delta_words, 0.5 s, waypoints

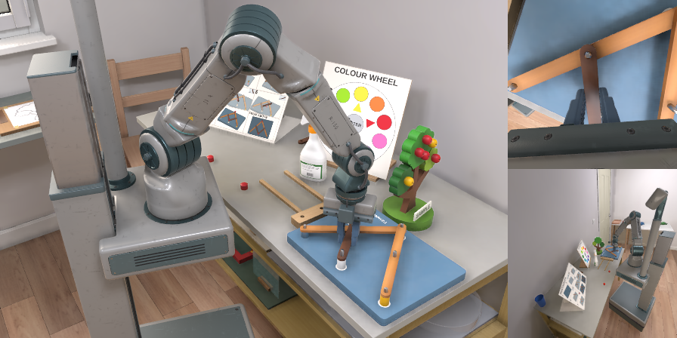R 189 792 983, 1 100 2, 93 0 -36, 20. Camera 852, -2 52 86, 100 4 0

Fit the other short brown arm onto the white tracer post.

R up 7 open 20
